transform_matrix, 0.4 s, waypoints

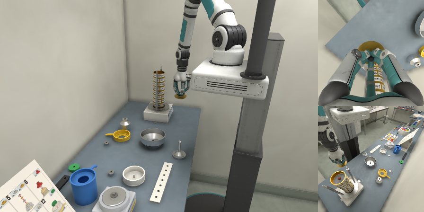R 343 -273 235, 0 -1 -100, 99 16 0, 12, tips 0 -12 147, 12 -4 148, 8 12 147, -9 12 148, -13 -4 146. Base. Camera -40 1046 749, 34 -85 -41, -92 -38 1
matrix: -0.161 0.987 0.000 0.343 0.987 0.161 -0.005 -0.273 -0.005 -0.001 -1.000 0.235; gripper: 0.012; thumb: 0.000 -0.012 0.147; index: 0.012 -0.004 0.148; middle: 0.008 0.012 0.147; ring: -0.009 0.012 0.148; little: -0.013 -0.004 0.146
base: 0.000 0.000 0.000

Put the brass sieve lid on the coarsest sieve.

matrix: -0.153 0.988 -0.002 0.397 0.988 0.153 -0.003 -0.346 -0.003 -0.002 -1.000 0.369; gripper: 0.000; thumb: 0.000 -0.006 0.143; index: 0.002 0.000 0.142; middle: 0.004 0.004 0.142; ring: -0.003 0.003 0.143; little: -0.005 -0.002 0.142
